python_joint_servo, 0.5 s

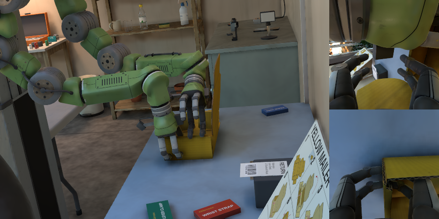R joints -11 -23 55 59 32 -99 -49, 470 -114 12, 14 5 -99, -1 100 5, 7, tips 18 -10 130, 18 13 130, -18 13 130, -18 -9 130. L joints -16 13 21 58 83 -90 -56, 538 -141 122, 3 -85 -53, 4 53 -85, 70, tips 18 43 146, 18 -43 145, -18 -43 145, -18 41 145. Torso joints 762. Base. Camera 766 -1410 594, -22 93 -30, 97 19 -13
right.servo_j([-0.199, -0.404, 0.965, 1.033, 0.557, -1.735, -0.847])
right.gripper.move(0.007)
right.move_thumb(0.018, -0.010, 0.130)
right.move_index(0.018, 0.013, 0.130)
right.move_middle(-0.018, 0.013, 0.130)
right.move_ring(-0.018, -0.009, 0.130)
left.servo_j([-0.272, 0.221, 0.362, 1.013, 1.453, -1.574, -0.981])
left.gripper.move(0.070)
left.move_thumb(0.018, 0.043, 0.146)
left.move_index(0.018, -0.043, 0.145)
left.move_middle(-0.018, -0.043, 0.145)
left.move_ring(-0.018, 0.041, 0.145)
torso.move(0.762)
base.move(0.000, 0.000, 0.000)

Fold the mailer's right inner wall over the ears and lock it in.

right.servo_j([-0.199, -0.398, 0.962, 1.028, 0.558, -1.734, -0.855])
right.gripper.move(0.009)
right.move_thumb(0.018, -0.011, 0.130)
right.move_index(0.018, 0.014, 0.129)
right.move_middle(-0.018, 0.014, 0.130)
right.move_ring(-0.018, -0.010, 0.130)
left.servo_j([-0.270, 0.221, 0.361, 1.013, 1.449, -1.565, -0.981])
left.move_middle(-0.018, -0.042, 0.145)
left.move_ring(-0.018, 0.047, 0.145)
